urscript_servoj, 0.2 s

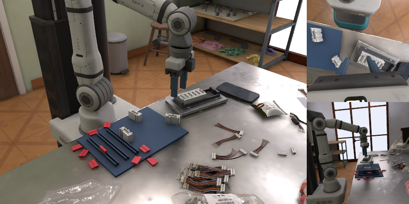R joints -19 -9 118 1 71 5, 379 112 826, 0 1 -100, -23 97 1, 55. Torso joints 158. Camera 871 -530 1271, -58 62 -52, 72 69 1
servoj([-0.3316, -0.1608, 2.0509, 0.0110, 1.2427, 0.0947])
rq_move(127)
set_torso([0.158])

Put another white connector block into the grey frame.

servoj([-0.2467, -0.2062, 2.0943, 0.0071, 1.2550, 0.3783])
